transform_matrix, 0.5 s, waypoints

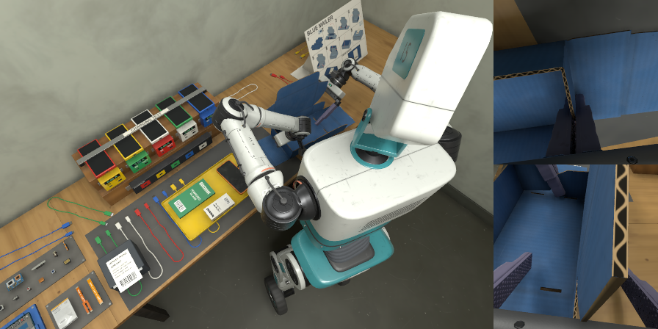R 547 -177 37, -13 73 -67, 99 15 -3, 126. L 459 13 21, 44 5 -90, -14 99 -2, 2. Base. Camera -178 415 1049, 49 -19 -85, -38 -93 -1
right matrix: -0.084 0.988 -0.133 0.547 0.667 0.155 0.728 -0.177 0.740 -0.028 -0.672 0.037; gripper: 0.126
left matrix: -0.885 -0.144 0.442 0.459 -0.136 0.989 0.050 0.013 -0.444 -0.016 -0.896 0.021; gripper: 0.002
base: 0.000 0.000 0.000

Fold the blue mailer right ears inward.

right matrix: -0.003 0.994 -0.113 0.534 0.700 0.083 0.709 -0.225 0.714 -0.077 -0.696 0.044
left matrix: -0.889 -0.149 0.432 0.459 -0.133 0.989 0.067 0.016 -0.437 0.002 -0.899 0.011; gripper: 0.000
